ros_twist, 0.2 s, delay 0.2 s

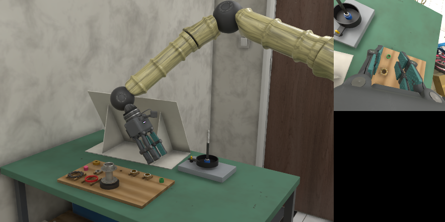R 694 -388 109, -53 25 -81, 42 91 1, 42. Base. Camera 603 861 614, 4 -96 -27, -100 -4 0

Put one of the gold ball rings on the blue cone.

twist: {linear: {x: 0.018, y: -0.003, z: -0.019}, angular: {x: 0.00, y: 0.00, z: 0.00}}
gripper: {position: 0.042}
cmd_vel: {linear: {x: 0.000, y: 0.000}, angular: {z: 0.00}}
